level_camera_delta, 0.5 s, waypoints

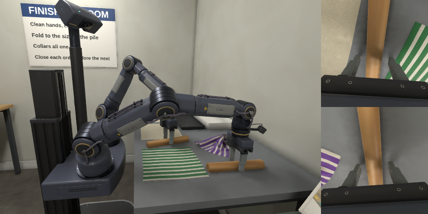R 317 374 634, 0 100 0, 14 0 -99, 61. L 48 373 860, 0 100 0, 38 0 -92, 64. Base. Camera 401, 0 22 97, 100 -1 0

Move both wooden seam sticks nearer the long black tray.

R499512499500500500500 L499512501 B500500500
